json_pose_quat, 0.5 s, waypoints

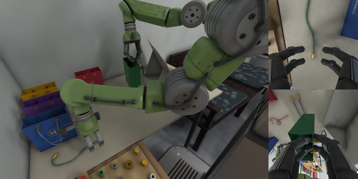R 476 35 223, -32 14 -94, -42 -91 0, 0, tips 18 -7 146, 18 6 146, -18 4 146, -18 -8 146. L 330 403 26, 0 0 -100, 99 -14 0, 43, tips 18 30 131, 18 -29 131, -18 -30 131, -18 29 131. Base. Camera -17 477 509, 60 -54 -59, -67 -74 -2
{"right": {"position": [0.476, 0.035, 0.223], "rotation": [0.036, -0.961, 0.213, 0.173], "gripper": 0.000, "thumb": [0.018, -0.007, 0.146], "index": [0.018, 0.006, 0.146], "middle": [-0.018, 0.004, 0.146], "ring": [-0.018, -0.008, 0.146]}, "left": {"position": [0.330, 0.403, 0.026], "rotation": [0.002, -0.757, -0.654, 0.000], "gripper": 0.043, "thumb": [0.018, 0.030, 0.131], "index": [0.018, -0.029, 0.131], "middle": [-0.018, -0.030, 0.131], "ring": [-0.018, 0.029, 0.131]}, "base": [0.000, 0.000, 0.000]}

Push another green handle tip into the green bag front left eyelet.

{"right": {"position": [0.527, -0.001, 0.151], "rotation": [0.003, -0.987, 0.027, 0.158], "thumb": [0.018, 0.008, 0.138], "index": [0.018, -0.015, 0.134], "middle": [-0.018, -0.017, 0.135], "ring": [-0.018, 0.014, 0.134]}, "left": {"index": [0.018, -0.030, 0.130], "middle": [-0.018, -0.029, 0.131], "ring": [-0.018, 0.030, 0.131]}, "base": [-0.001, 0.000, 0.000]}
